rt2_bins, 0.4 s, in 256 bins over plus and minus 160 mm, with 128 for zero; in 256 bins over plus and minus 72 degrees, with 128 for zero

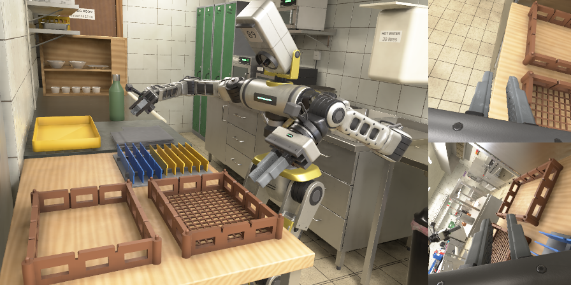R 510 -255 238, 68 73 -10, 48 -54 -69, 20. L 573 447 227, 75 -16 -64, -21 -98 0, 20. Base. Camera 1075 920 497, -60 -75 -28, -79 61 6

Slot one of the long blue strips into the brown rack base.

0 110 134 76 80 115 166 209 128 128 128 128 128 128 209 128 128 128
